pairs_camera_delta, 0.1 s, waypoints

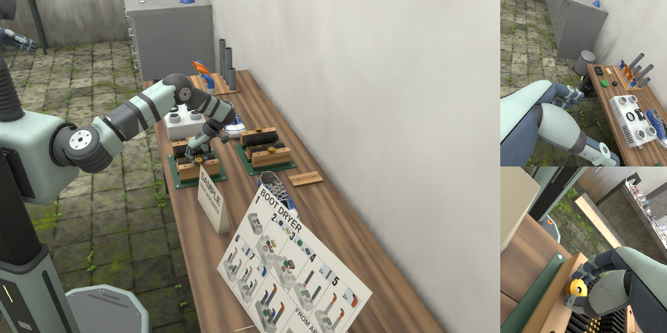R -190 -23 1521, -1 81 58, -98 10 -15, 20, tips 12 21 104, 20 51 105, 5 55 104, -8 36 47. L -795 -446 1492, 90 30 30, 24 22 -94, 81, tips 13 10 103, 18 -89 104, 3 -89 105, -11 -90 102. Base. Camera 967, 1 -81 -59

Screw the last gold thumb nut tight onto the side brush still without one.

R: position x=+0 y=+0 z=+0 rotation rx=-0.2 ry=+21.9 rz=+15.8 grip=-15 thumb thumb_x=+2 thumb_y=+18 thumb_z=-5 index index_x=-1 index_y=-6 index_z=-2 middle middle_x=+0 middle_y=-8 middle_z=-3 ring ring_x=+0 ring_y=+0 ring_z=+0 | L: position x=-1 y=+0 z=+1 | base forward=+0 left=+0 turn_left=+0.0
